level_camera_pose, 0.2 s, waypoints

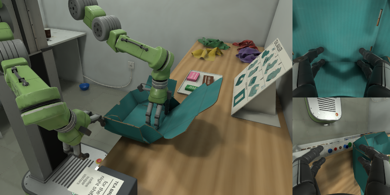R -172 438 486, 16 82 54, 38 -56 74, 91, tips 18 -53 147, 18 54 147, -18 54 147, -18 -53 147. L 57 499 680, 0 100 0, 40 0 92, 89, tips 19 53 146, 18 -52 147, -18 -53 146, -18 53 147. Base. Camera 1317, 1 51 86, 100 -2 0
R457609372516582554538444574091t500500500i500500500m500500500r500500500 L514625420500600500540500592089t500500500i500500500m500500500r500500500 B500500500

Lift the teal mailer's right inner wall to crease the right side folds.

R461606380509588547541453579091m500502499r500500501 L514626420500600500540500592089i500500501m500501500r500498501
